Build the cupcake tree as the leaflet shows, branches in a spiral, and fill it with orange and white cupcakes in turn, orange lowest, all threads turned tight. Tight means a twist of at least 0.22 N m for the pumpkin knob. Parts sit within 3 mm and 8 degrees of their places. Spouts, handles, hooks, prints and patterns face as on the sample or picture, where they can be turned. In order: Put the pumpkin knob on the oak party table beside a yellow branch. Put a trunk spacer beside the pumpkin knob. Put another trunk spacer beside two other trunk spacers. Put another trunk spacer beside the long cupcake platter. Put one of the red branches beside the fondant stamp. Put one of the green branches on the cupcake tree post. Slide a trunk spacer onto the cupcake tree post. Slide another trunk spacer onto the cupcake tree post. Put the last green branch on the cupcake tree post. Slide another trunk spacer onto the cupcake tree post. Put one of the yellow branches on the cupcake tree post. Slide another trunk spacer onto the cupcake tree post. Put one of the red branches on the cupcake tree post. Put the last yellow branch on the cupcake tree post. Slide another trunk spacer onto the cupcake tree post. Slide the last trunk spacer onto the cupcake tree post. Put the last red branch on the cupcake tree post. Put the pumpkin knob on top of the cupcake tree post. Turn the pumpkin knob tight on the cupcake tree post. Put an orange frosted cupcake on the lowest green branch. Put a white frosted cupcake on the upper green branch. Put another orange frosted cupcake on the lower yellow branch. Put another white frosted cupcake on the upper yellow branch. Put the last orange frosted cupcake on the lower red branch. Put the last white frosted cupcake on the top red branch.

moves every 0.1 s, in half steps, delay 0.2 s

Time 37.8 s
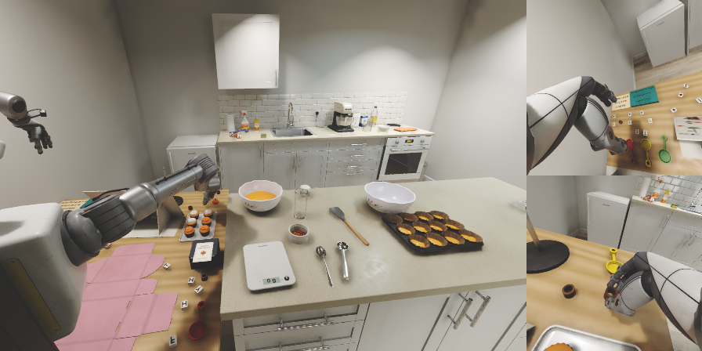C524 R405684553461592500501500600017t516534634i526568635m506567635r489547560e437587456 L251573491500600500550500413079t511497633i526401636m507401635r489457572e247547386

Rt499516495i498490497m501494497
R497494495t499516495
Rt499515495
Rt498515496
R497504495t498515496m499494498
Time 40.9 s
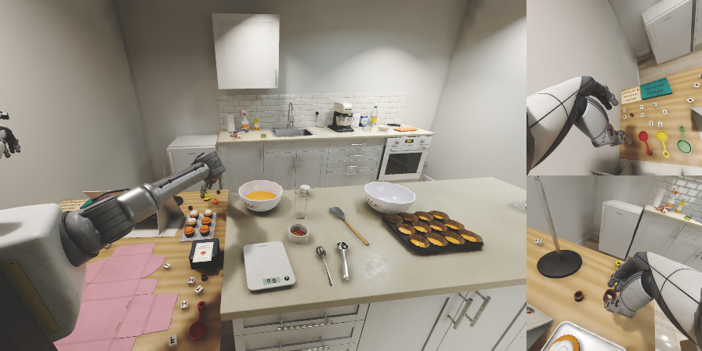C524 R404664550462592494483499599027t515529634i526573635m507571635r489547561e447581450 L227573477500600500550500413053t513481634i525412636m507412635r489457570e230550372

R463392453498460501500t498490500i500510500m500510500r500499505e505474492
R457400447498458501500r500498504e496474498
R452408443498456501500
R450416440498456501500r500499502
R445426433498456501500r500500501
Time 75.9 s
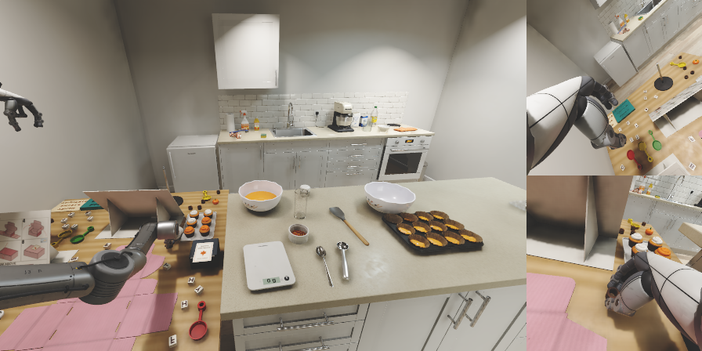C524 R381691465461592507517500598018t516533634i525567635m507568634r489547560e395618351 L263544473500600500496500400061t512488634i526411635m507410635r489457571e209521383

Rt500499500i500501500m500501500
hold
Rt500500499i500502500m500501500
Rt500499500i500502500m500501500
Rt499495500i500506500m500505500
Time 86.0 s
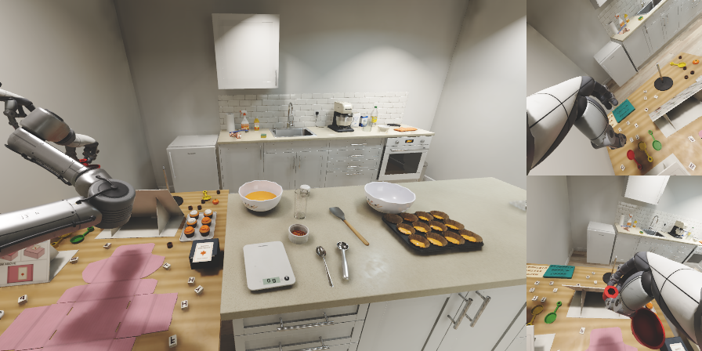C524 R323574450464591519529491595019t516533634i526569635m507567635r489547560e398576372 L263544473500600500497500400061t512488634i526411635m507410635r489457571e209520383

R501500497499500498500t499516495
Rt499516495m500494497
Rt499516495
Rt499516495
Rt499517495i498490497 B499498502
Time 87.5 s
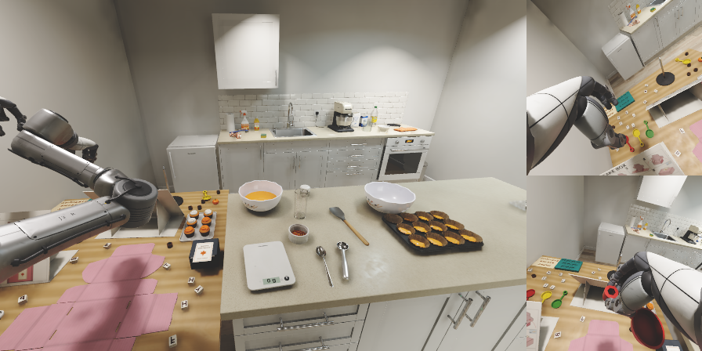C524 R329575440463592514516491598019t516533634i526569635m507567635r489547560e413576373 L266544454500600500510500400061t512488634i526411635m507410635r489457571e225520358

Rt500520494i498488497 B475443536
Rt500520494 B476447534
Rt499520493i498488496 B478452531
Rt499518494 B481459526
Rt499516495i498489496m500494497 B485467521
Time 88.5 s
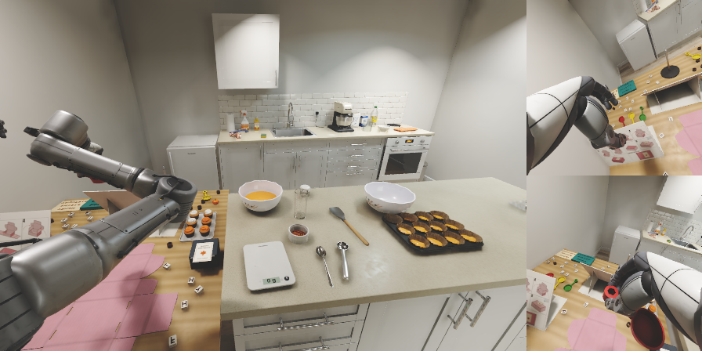C524 R342575426461592506495491599019t516533634i525569635m507567635r489547560e437576378 L277544426500600500531500405061t512488634i526411635m507410635r489457571e257521323

Rt499517495
Rt499516495m500494498
Rt499516495
Rt498516495
Rt498516495
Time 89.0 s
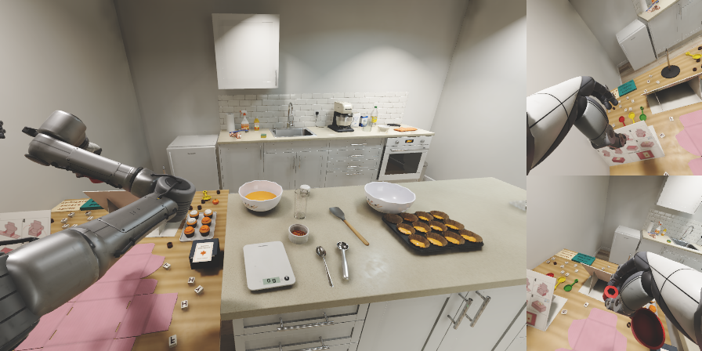C524 R341575426461592506495491599019t516533634i526569635m507567635r489547560e438576378 L276544426500600500531500405061t512488634i526411635m507410635r489457571e257520323

Rt498515495
Rt498515495
Rt498515496m500495498
Rt498516495m500494498 L507500496502500496500
Rt499517495 L519504500504498488500
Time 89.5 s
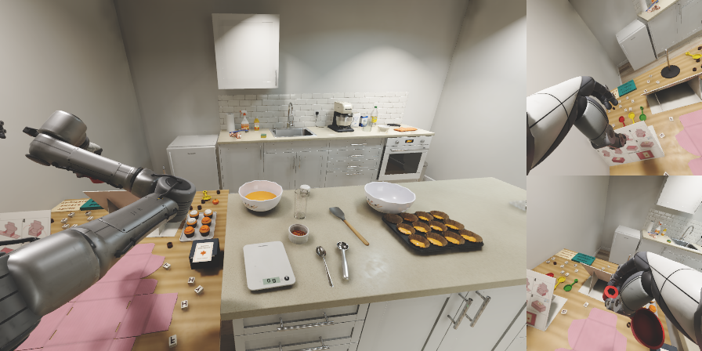C524 R341575426461592506495492600019t516533634i526569635m507567635r489547560e438576377 L276544426500600500531500405061t512488634i526411635m507410635r489457571e257520323

Rt498517495 L532508506507498477500
Rt498516495 L544512510511496465500e492526505
Rt498515495 L556512509514492451500e483530499
Rt498515496m500495498 L565504506512490438500e478536495
Rt498515496 L573494503511486424500e475548497
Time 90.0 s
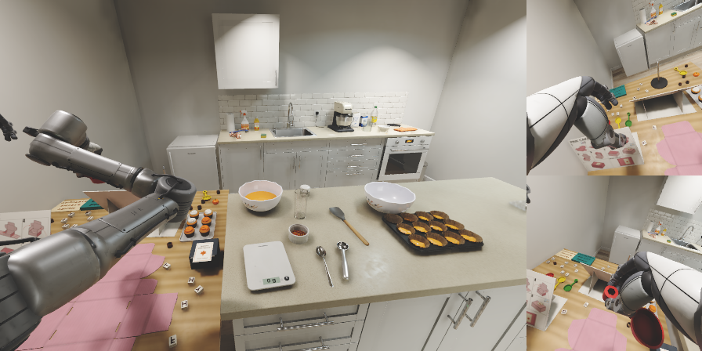C524 R341575426461592506495492600019t516533634i526569635m507567635r489547560e438576377 L285546428521598506533499406061t512488634i526411635m507410635r489457571e255524323

Rt498515496i498491497 L575482499508482412500e471556495
Rt498514496 L569468494501478397500e467562490
Rt498514496 L553452490492474384500e465568487
Rt498514496m499496498 L527436487484472375500e463572479
Rt498514496 L496430486473470365500e462576477
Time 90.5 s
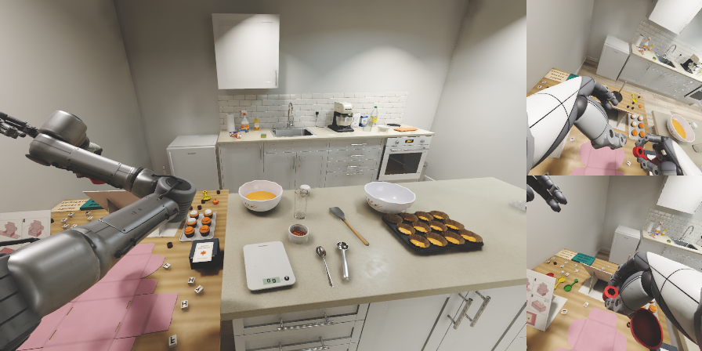C524 R341575426461592506495492600019t516533634i526569635m507567635r489547560e438576378 L307540429583552519538471412061t512488634i526411636m507410635r489457572e246535320

Rt498514496 L462432489463470357500e464576473
Rt498515496m500495498 L425444491453470349500e463580464
Rt498516495 L392470498444470346500e466582462
Rt498516495 L365500501437472343500e466574455
Rt498516495 L352544500434474341500e469574451
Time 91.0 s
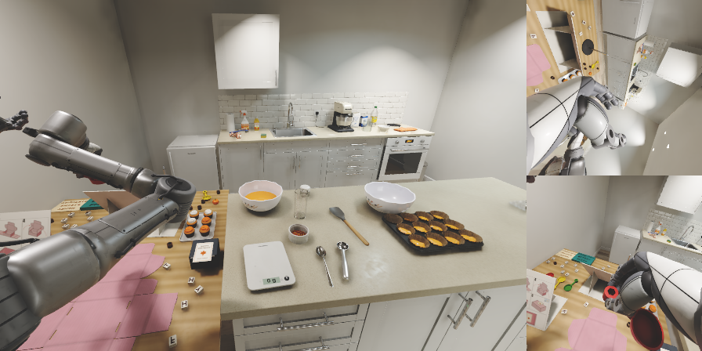C524 R341575426461592506495492600019t516533634i525569635m507567635r489547560e438576377 L298519429570449549484421440061t512488634i526411635m507410635r489457572e235553311

Rt498516495 L349586497431476340500
Rt498516495 L359624488429474341500
Rt498516495 L380656475428472347500
Rt498516495 L406678461428470354500
Rt498516495 L434694445429466363500
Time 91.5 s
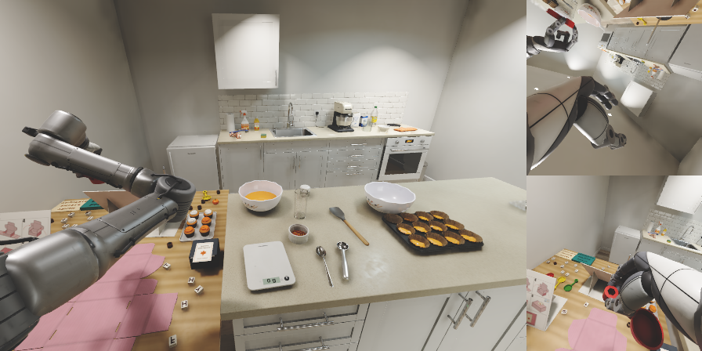C524 R341575426461592506495492600019t516533634i525569635m507567635r489547560e438576377 L258536431478462590410472466061t512488634i526411635m507410635r489457572e225570296

Rt498516495 L463698427428464373500
Rt498516495 L487688413428462384500
Rt498516495 L508672405431462399500e493532455
Rt498516495 L523648399435462413500e496530460
Rt498516495 L533624400439466427500e496520464
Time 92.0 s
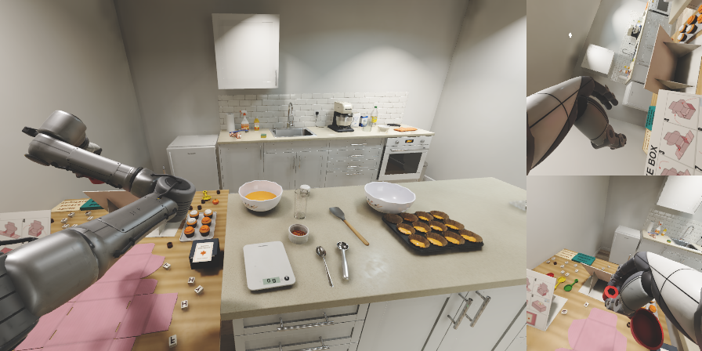C524 R341575426461592506495492600019t516533634i525569635m507567635r489547560e438576377 L241597411474574561449543426061t512488634i526411635m507410635r489457572e220582279

Rt498515495 L538600404443470441500
Rt498515495 L538578414451474453500
Rt498516495i499490497 L532558427460478464500
Rt498517495m500494497 L525540443468484473500
Rt498518495i498489497 L520526461478490484500
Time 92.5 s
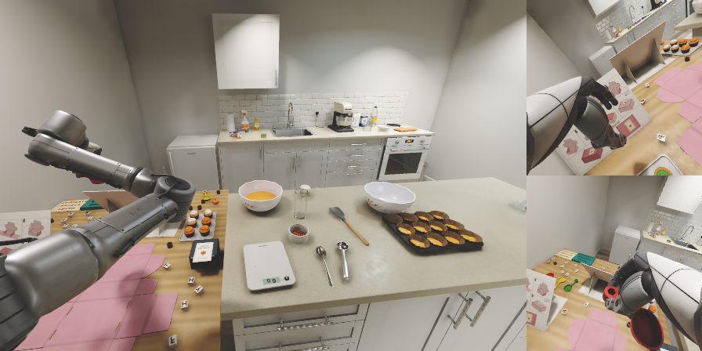C524 R341575426461592506495491599019t516533634i525569635m507567635r489547560e438576377 L251628384516598513494514401061t512488634i526411635m507410635r489457572e218588268

Rt498518495 L511510481488496493500
Rt498517495i498490497 L505502492
Rt498516495
Rt498515495m500494498 L502498499500500500500
Rt497515495i499491497m500495498
Rt497514495
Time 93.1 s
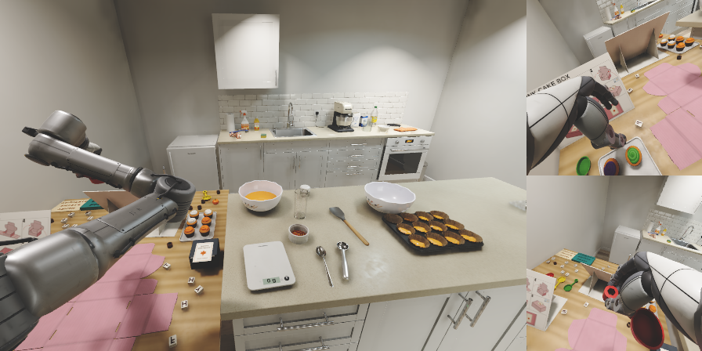C524 R341575426461592506495492600019t516533634i525569635m507567635r489547560e438576377 L255633376526597500501500400061t512488634i526411635m507410635r489457572e217588265

Rt497514496
Rt498516495m499494498 L504496500
Rt498519494i498490496m499493497
Rt498519494i498489497
Rt498520494i498488497m500492497
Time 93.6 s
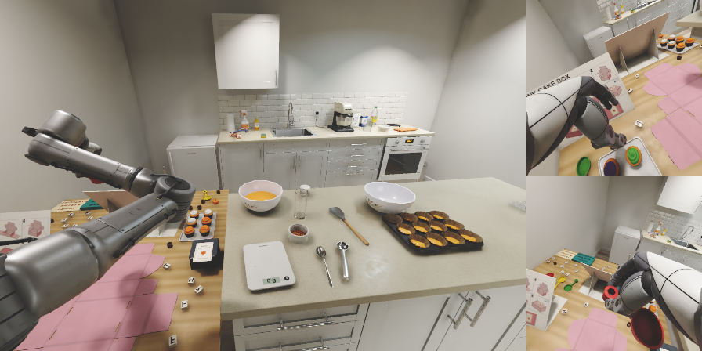C524 R341575426461592506495491599019t516533634i526568635m507567635r489547560e438576377 L255633377526597500501500400061t512488634i526411635m507410635r489457572e217588265

Rt498521494
Rt498520494i498488496 L501498497
Rt498518494i498489496m500493497 L477502486500496500500
Rt497515496i498490497m500494498 L445506473500490500500
Rt497513496i498492497m500495498 L426514462501476497500
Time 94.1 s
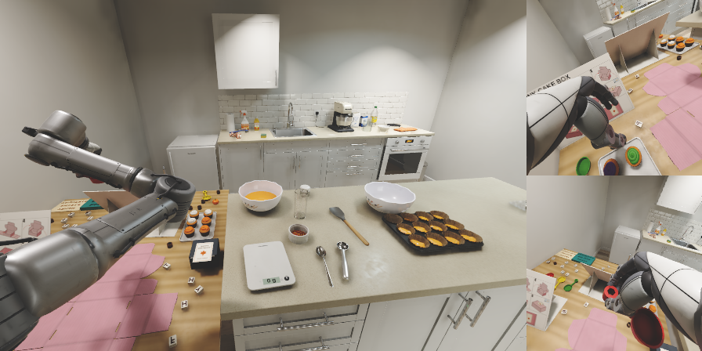C524 R341575426461592506495491600018t516533634i526568635m507567635r489547560e438576377 L255633377526597500501500400061t512488634i526411635m507410635r489457572e217588265

Rt497512497m499496498 L421522458502460496500
Rt497511497i498493498 L426532459502450496500
Rt497512497i499493498 L433536467501446497500
Rt498513496i499492498 L442540468501444497500
Rt498514496 L448542471502444496500
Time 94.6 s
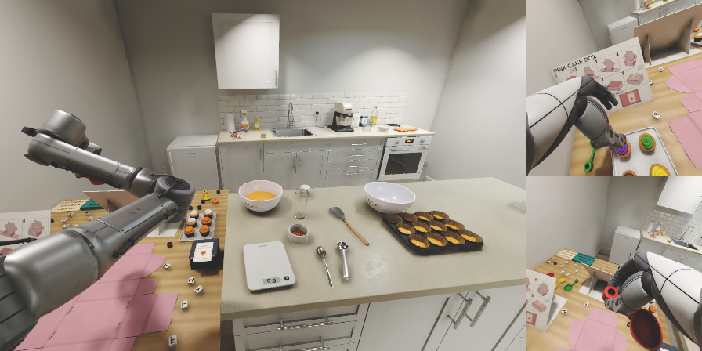C524 R341575425461592506495491599019t515532634i525568635m507567635r489547560e438576377 L236638368527596509529500404061t512488634i526411635m507410635r489457572e216588251

Rt497514496 L451544472503444498500
Rt497514496 L452546474503442498500
Rt497513496 L455548474503442498500
Rt497513496 L458550475504444500500
Rt497513496 L461554475504444500500
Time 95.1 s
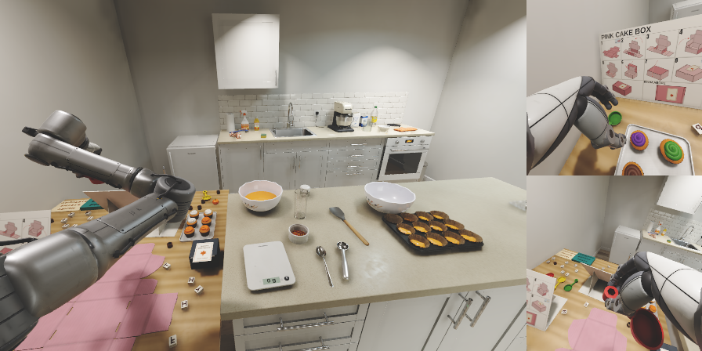C524 R341575426461592506495492600019t516532634i526569635m507567635r489547560e438576377 L220650361523594524574499432061t512488634i526411635m507410635r489457572e221602242

Rt497514496m500495498 L460556478504444500500
Rt497514496i498491497 L459562477503444501500
Rt497514496 L459566477504446502500
Rt497514496 L463564479504454502500e538548526
Rt497515495 L470554483503464501500
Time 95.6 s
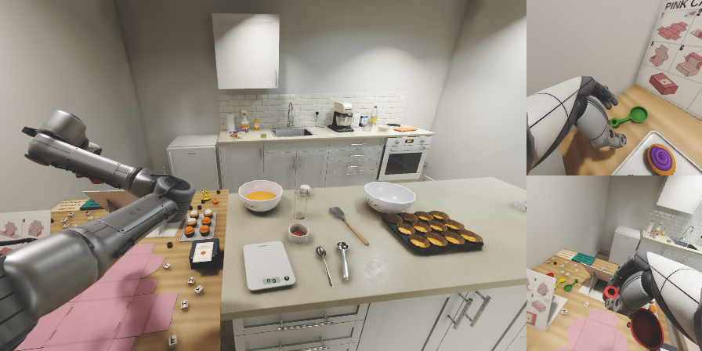C524 R341575426461592506495491599019t516532634i526569635m507567635r489547560e438576378 L206666355509593536598499479061t512488634i526411635m507410635r489457572e232620242

Rt497516495 L484532489501480502500
Rt497516495i499490497 L495510496
Rt497516495m500494498 L502500499
Rt497517495
Rt497516495
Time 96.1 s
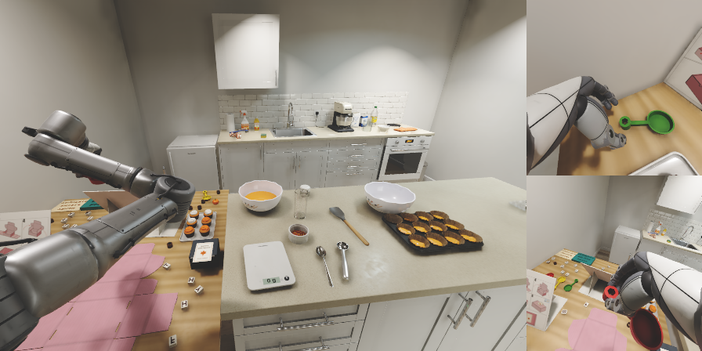C524 R341575426461592506495492600019t516533634i525569635m507567635r489547560e438576378 L198677352498592539600500505061t512488634i526411635m507410635r489457572e239627245

Rt497516495
Rt497515495 L499502503t500497500i500503500m500503500
Rt497515496m500495498 L490514514500498500500t501494500i500506500m500506500
Rt497515496i498491498 L486528519t501491500i500509500m500509500
Rt497515496 L491538515t502489500i500510500m500511500
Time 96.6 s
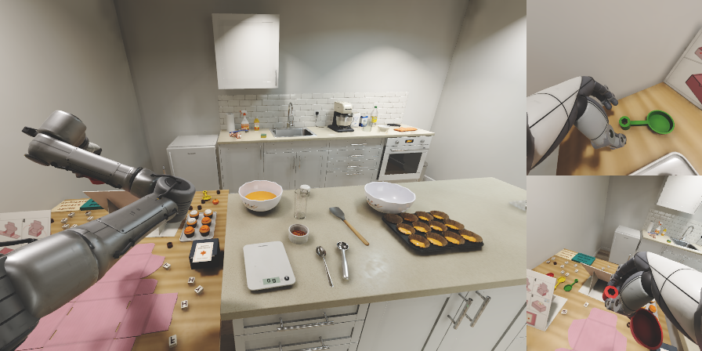C524 R341575426461592506495491599019t516533634i526568635m507567635r489547560e438576378 L198678352498592539600500505060t512487634i526411636m507411635r489457572e239628246

Rt497515496 L494542509t502490500i500511500m500511500
Rt497513496i499492497m500496498 L498542504t502490500i500511500m500511500
Rt497511496 L502534499t501491500i500506500m500505500
Rt497510497i499493498m500497499 L503514498t501496500i500505500m500505500e503500508
Rt497512497i499493498 Lt500497500i500504500m500504500
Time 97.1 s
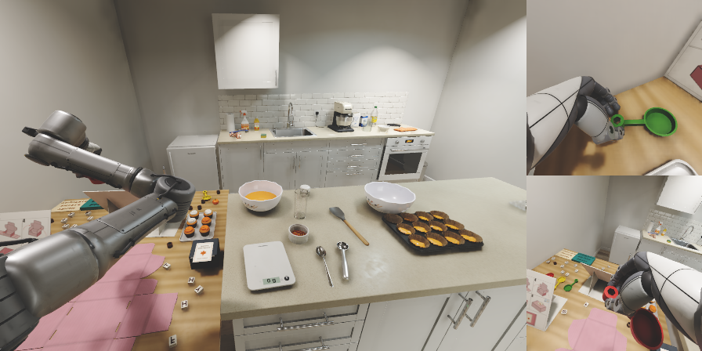C524 R341575426461592506495491600019t516532634i525568635m507567635r489547560e438576378 L195689356498592538600500506030t515473634i526426636m507426636r489457572e242631252

Rt498518495i499491497m500495498 L502498499t500500499i500502500m500501500
Rt498519494i498490496m500494497 Lt500493498i499503499m500502499r500500498
R502500499500506500500t498521493i498488496m499492496 L502486499t501486496i499505498m500505498r500500497
R502504499500522500500t498521493 L503452501500502500500t501483495i499507497m500506497r500500497
R501510497500534500500t498521493 L506418501500504500500t501485496m500507497r500500497
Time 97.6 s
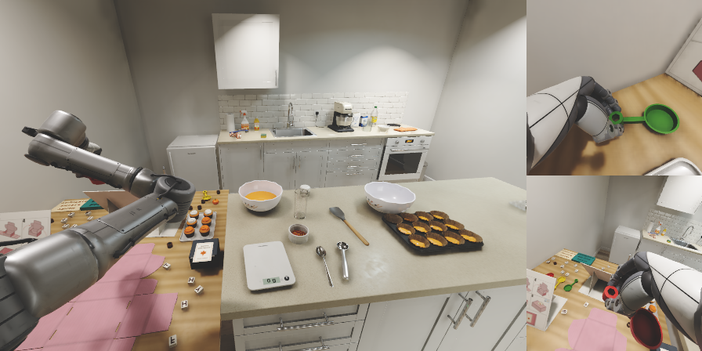C524 R341575426461592506495491599019t516532634i526568635m507567635r489547560e438576378 L195691356498592539600500506022t515469634i526431636m507430635r489457571e242631252

R500516493500538500500t498521493 L512398504500510500500t501482495i499509497m499509496r500500497e467468490
R503518491500532500500t498521493 L518386510500514500500t501480494i498510497m499510496r500500497e462460493
R504510495502516499500t498521493 L526384514500516500500t501480493r500499497e462458500
Rt498521493 L535386521500518500500t501480493m500511496r500499497e465458508
Rt498521493 L539388525500520500500t501480493r500499497e470460517
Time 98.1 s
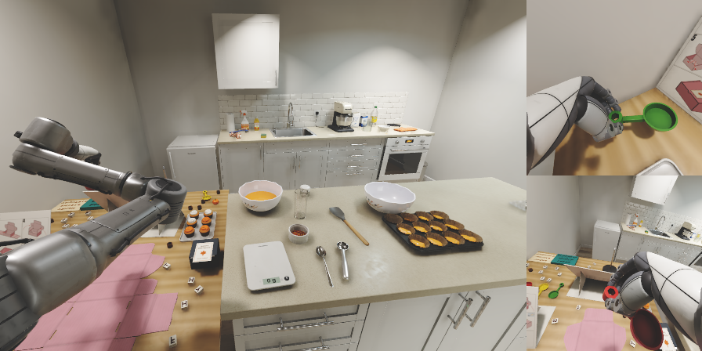C524 R341578425464592516522492597019t516533634i526568635m507567635r489547560e431578378 L197670358500592539600500500018t516466633i526432635m506431635r489457566e236624249

Rt498521493 L542390528499520498500t501481493i499510497r500499497e473460524
Rt498521493 L548394531499522498500t501481494e474460531
R502498496t498521493 L552398533500522500500t501481494r500499498e479464537
Rt498521493 L556402535500522500500t501481494r500499499e480464543
Rt498521493 L563404538502524499500t501480493r500499499e485464550
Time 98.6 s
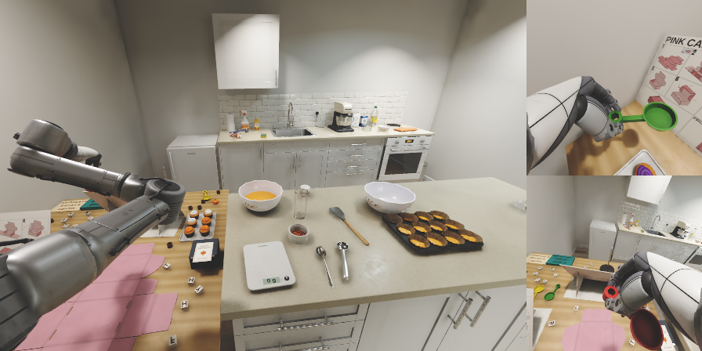C524 R341579426464592517523491597019t516533634i526568635m507567635r489547560e430578378 L208640365507592538598500481018t516466633i526432635m507431635r489455562e228613253

Rt498521493 L566408541501524497500t501480493e489466557
Rt498521493 L567412542499524498500t501480493e493466564
Rt498521493 L570416543500524500500t501480493e498468568
Rt498521493 L574418545500524500500t501480494e502468570
Rt498521493 L576424544500524500500t501480494e507468574
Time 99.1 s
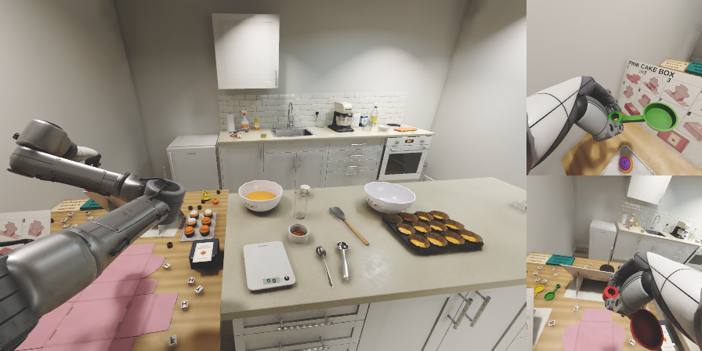C524 R341579425464592517523491597019t516533634i526568635m507567635r489547560e430578378 L223618374515592536593500463018t516466633i526433635m507431635r489454560e224604266

Rt498521493 L580426546502522499500t501480494e511466576
Rt498521493 L582428550502522499500t501480493e517468579
Rt498521493 L583432549500522500500t501480493
Rt498521493 L586436549500522500500t501480493
Rt498521493 L586442549502520499500t501480493
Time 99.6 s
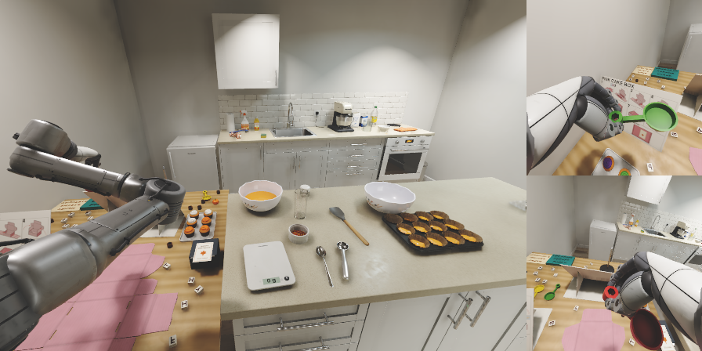C524 R341579425464592517523491597019t516533634i526568635m507567635r489547560e430578378 L246595388522592532581500442018t516466634i526433635m507431635r489454560e226595285

Rt498521493 L589446550502520499500t500480493
Rt498521493 L593450549500518500500t500480493
Rt498521493 L598458549500516500500t500480493
Rt498521493 L594474542502514499500t500480493e544474562
Rt498521493 L578498529502512499500t500480493e535494539
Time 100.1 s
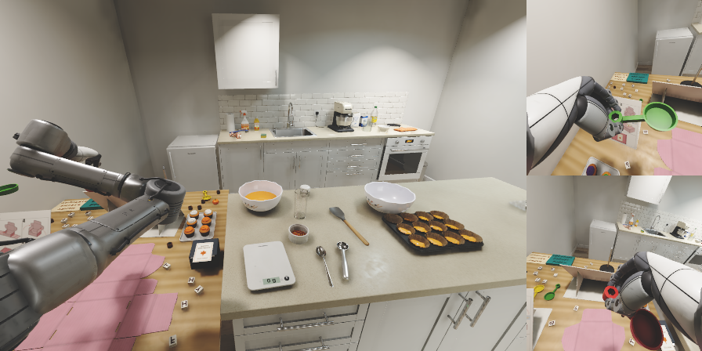C524 R341579426464592517523491597019t516533634i526568635m507567635r489547560e430578378 L268581400528592527570500428018t516466634i526432635m507431635r489454560e237586307

Rt498521493 L554510513502508499500t500480493
Rt497521493 L523508502t500480493
Rt497521493 L505502497t500480493
Rt497521493 Lt500480493
Rt497521493 Lt500480493i498509498
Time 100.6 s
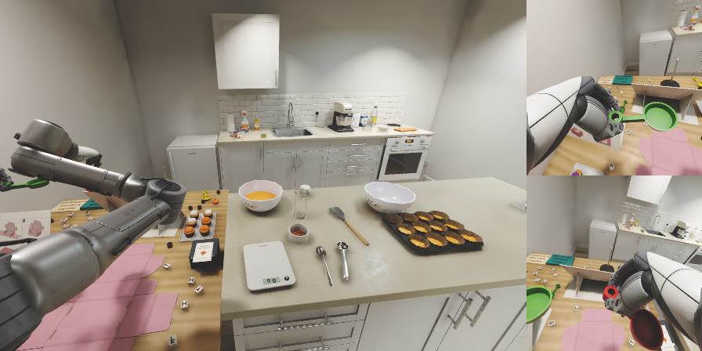C524 R341579426464592517523491597019t516533634i526568635m507567635r489547560e430578378 L289579409530592524562500421018t516466634i526432635m507431635r489454560e245583317

Rt497521493 Lt500480493
Rt497521493 Lt500480493
R503498498t497521493 Lt500481494
R503498498t497521493 L498498497t500482494i499509497m499510496
Rt497521493 Lt499483494i499508497
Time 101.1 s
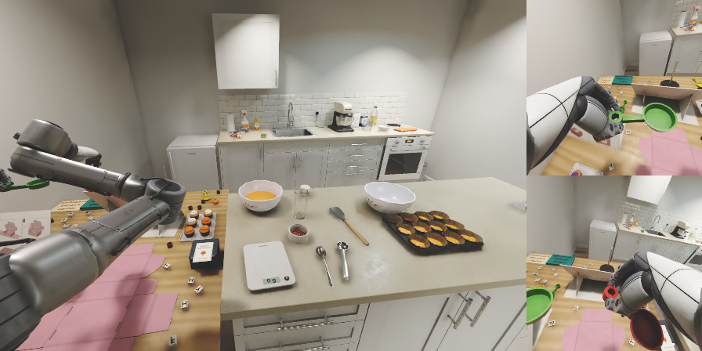C524 R341579426464592517523491597019t516533634i526568635m507567635r489547560e430578378 L289579409531592524562500421018t516466634i525432635m507431635r489454560e245584317

Rt497521493 Lt499483494
Rt497521493 Lt499483495
Rt497521493 Lt500481493i498509497
Rt497521493 Lt500480493m500511496
Rt497521493 Lt500480493
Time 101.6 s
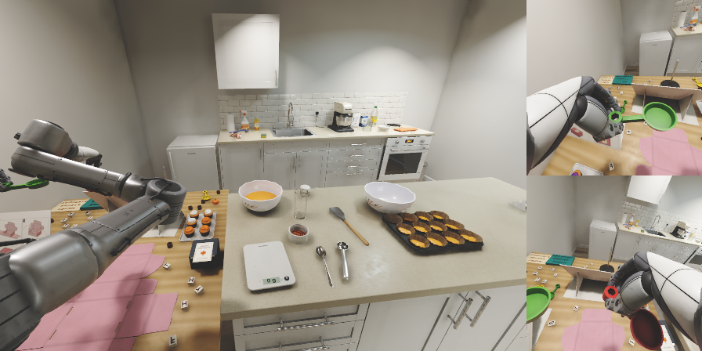C524 R342579426464592517523491597019t516533634i526568635m507567635r489547560e431578378 L289579409531592524562500421018t516466634i526433635m506431635r489454560e245584317

Rt497521493 Lt499480494
Rt497521493 Lt499480494
Rt497521493 Lt499480494
Rt497521493 Lt499480493
Rt497521493 Lt499480493
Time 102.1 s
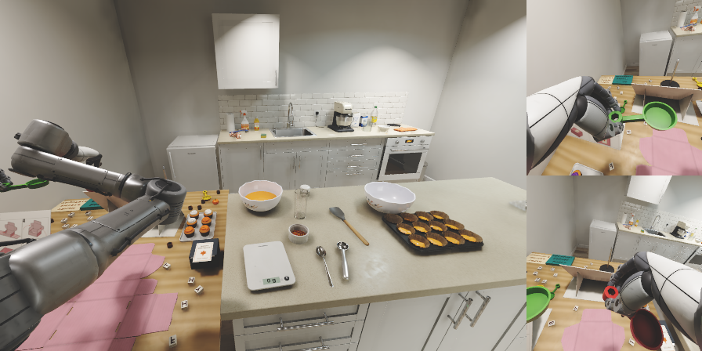C524 R342579426464592517523491597019t516533634i526568635m507567635r489547560e431578378 L289579409531592524562500421018t516466634i525433635m506431635r489454560e245584317

Rt497521493 Lt499480493 B499499500
Rt497521493 Lt499480493 B498496500
Rt497521493 Lt499480493 B497492501
Rt497521493 Lt499480493 B495489501
Rt497521493 Lt498480493 B493486501
Rt497521493 Lt498480493 B492483501
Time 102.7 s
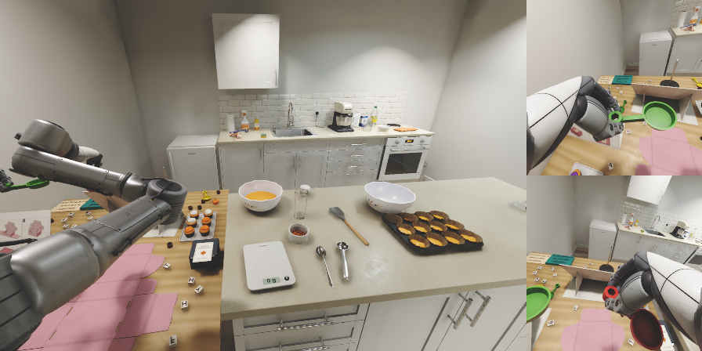C524 R343579425465592517523491597019t516533634i526568635m507567635r489547560e432578378 L290579408531592524562500421018t516466634i525433635m506431635r489454560e247584317

Rt497521493 L505496497t498480493 B491479502
Rt497521493 Lt498480493 B490476503
Rt497521493 Lt498480493 B488473503
Rt497521493 Lt498480493 B486470502
Rt497521493 Lt498480493 B485467503
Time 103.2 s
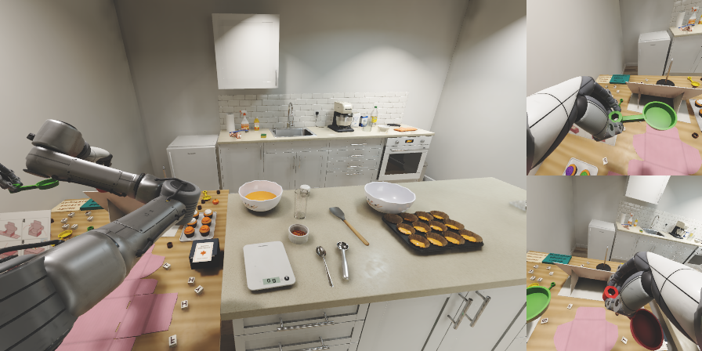C524 R352579424464592517523491597019t516533634i526568635m507567635r489547560e443578377 L299579407531592524562500422018t516466634i525433635m506431635r489454560e257584315

Rt497521493 Lt498480493 B484464503
Rt497521493 Lt498480493 B483461503
Rt496521493 Lt498480493 B481458504
Rt496521493m500492497 Lt497480493 B480456504
Rt496521493 Lt497480493 B479453504
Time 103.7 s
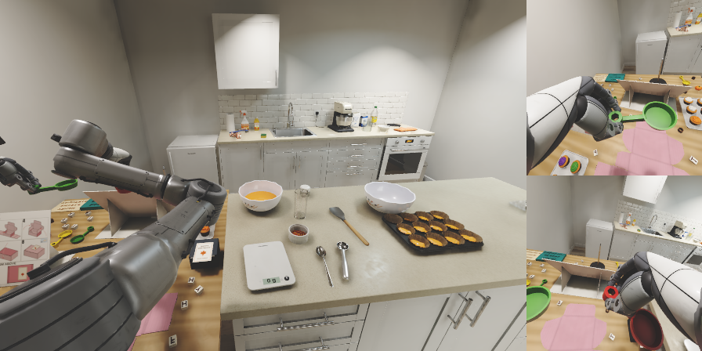C524 R372579422464592516522491597019t516533634i526568635m507567635r489547560e462578376 L319579404530592525563500423018t516466634i525433635m506431635r489454560e277584311

Rt496521493 Lt497480493 B478451505
Rt496521493 Lt497480493 B477448505
Rt496521493 Lt497480493 B476446505
Rt496521493 Lt497480493 B475445505
Rt496521493 Lt497480493 B474443505
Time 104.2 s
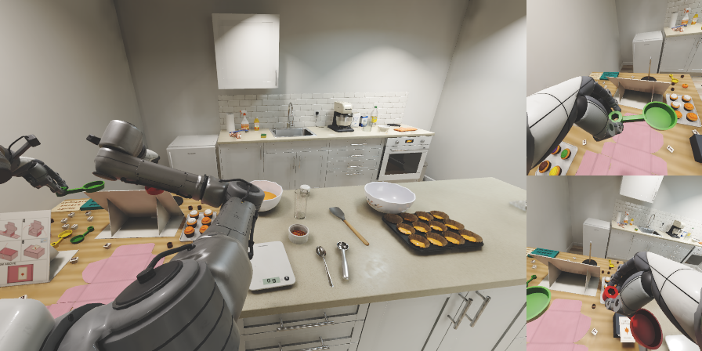C524 R397579419464592516520491598019t516533634i526568635m507567635r489547560e488578374 L345579400530592525565500424018t516466634i525433635m506431635r489454560e305584306

Rt496521493 Lt497480493 B474440505
Rt496521493 Lt497480493 B473438506
Rt496521493 Lt497480493 B472438506
Rt496521493 Lt496480493 B471437505
Rt496521493 Lt496480493 B471435505
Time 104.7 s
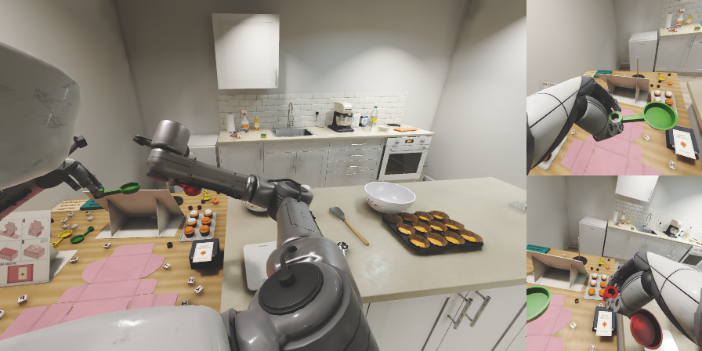C524 R429579416464592515518491598019t516533634i526568635m507567635r489547560e521578373 L377579396529592526566500425018t516466634i525433635m506431635r489454560e339584302

Rt496521493 Lt496480493 B471434506
Rt496521493 Lt496480493 B471433507
Rt496521493 Lt496480493 B470433506
Rt496521493 Lt496480493i499508498 B470432506
Rt496521493 Lt496480493 B470432506
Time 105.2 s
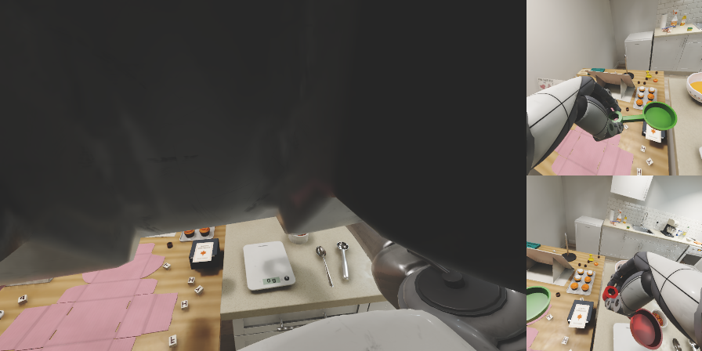C524 R461579413463592514516491598019t516533634i526568635m507567635r489547560e557578373 L409579392529592526568500426018t516466634i525433635m506431635r489454560e377584297

Rt496521493 Lt496480493 B469431506
Rt496521493 Lt496481493 B469431506
Rt496521493 Lt496481493i499509497 B470432507
Rt496521493 Lt495481493 B470432507
Rt496521493 Lt495481493 B469432506
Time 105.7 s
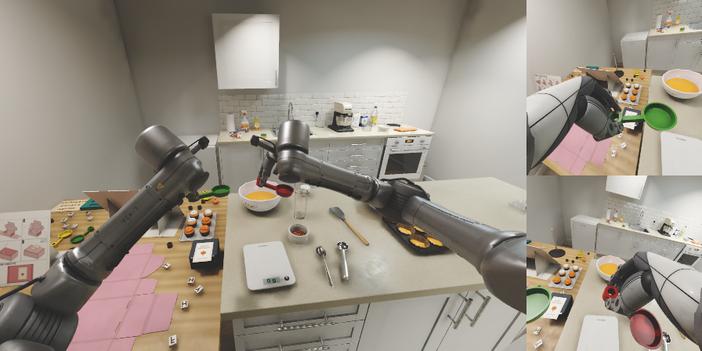C524 R502579411463592513513491599019t516533634i526568635m507567635r489547560e596578373 L451579389528592527570500428018t516466634i526432635m506431635r489454560e417584293

Rt496521493 Lt495480493 B470433506
Rt496521493 Lt495480493 B471434506
Rt496521493 Lt495480493 B471434506
Rt496521493 Lt495480493 B471435506
Rt496521493 Lt495480493 B472437505
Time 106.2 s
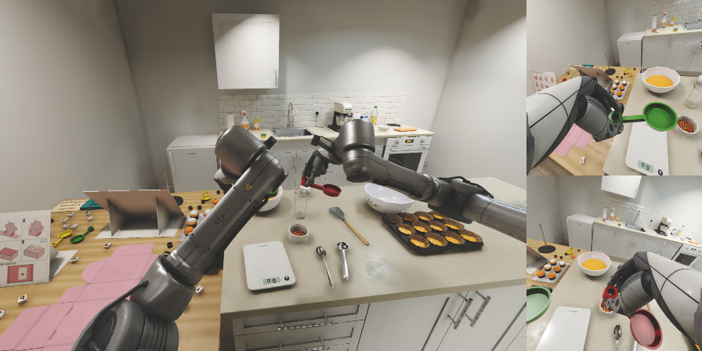C524 R539579410462592512511491599019t516533634i526568635m507567635r489547560e633578375 L488579387527592528571500430018t516466633i526433635m506431635r489454560e457584290

Rt496521493 Lt495481493 B472439505
Rt496521493 Lt495481493 B473440506
Rt496521493 Lt495480493 B474441506
Rt496521493 Lt495480493 B475444505
Rt496521493 Lt495481493 B476446504
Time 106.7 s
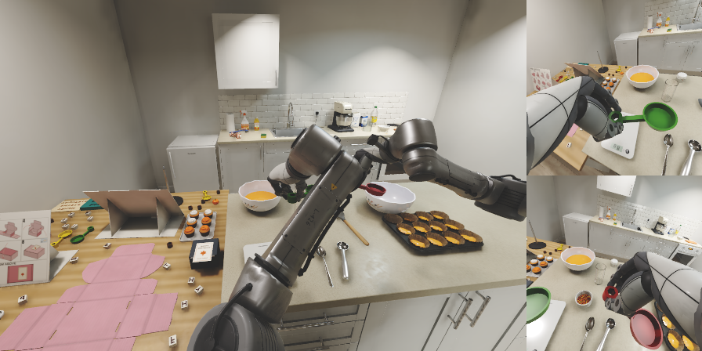C524 R573579410462592512509491599019t516533634i526568635m507567635r489547560e668578376 L523579385527592528573500432018t516466633i526433635m506431635r489454560e493584288

Rt496521493 Lt495481493 B477447505
Rt496521493 Lt495481493 B478450505
Rt496521493 Lt495481493 B478453504
Rt496521493 Lt495481494 B479455504
Rt496521493 Lt495481494 B481458504
